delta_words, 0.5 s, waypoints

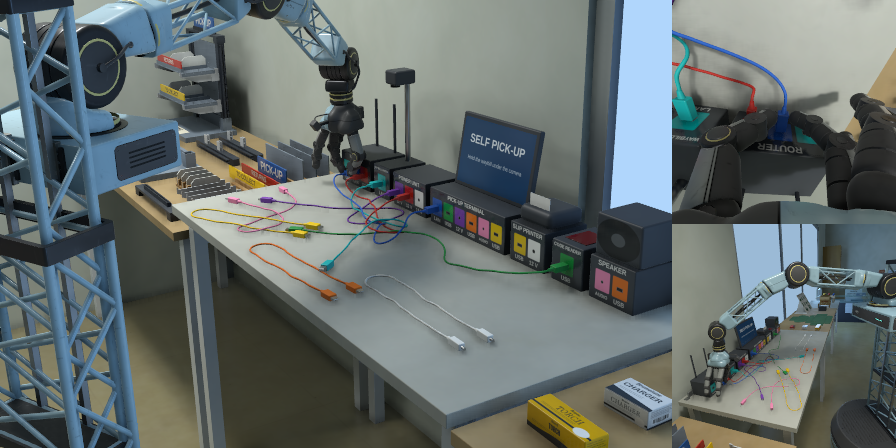R 3 648 2292, 3 100 7, -60 -3 80, 16, tips 0 -22 175, 30 94 176, 0 17 178, -30 95 176. Base. Camera 705, -1 33 94, 100 4 0

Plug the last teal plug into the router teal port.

R left 8 up 15 near 5 open 10t500496501i500529482m500505500r500529482 B500500500
